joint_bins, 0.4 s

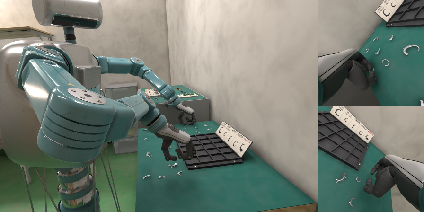R joints 71 60 -89 135 26 -84 92, 431 -231 52, 0 0 -100, 98 -20 0, 7, tips 17 31 106, 18 63 108, 6 43 74. L joints 96 47 -122 94 42 -31 68, 572 245 -4, 0 -1 -100, -97 25 0, 0, tips 17 -36 106, 19 -56 108, 6 -43 74. Torso joints 259. Base. Camera 338 -770 372, 7 97 -23, 99 -9 -8

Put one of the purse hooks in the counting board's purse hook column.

122 124 125 123 120 129 132 19 128 128 128 128 128 128 128 128 128 128 128 128 128 128 128 128 0 128 126 128 128 130 128 128 128 128 128 128 128 128
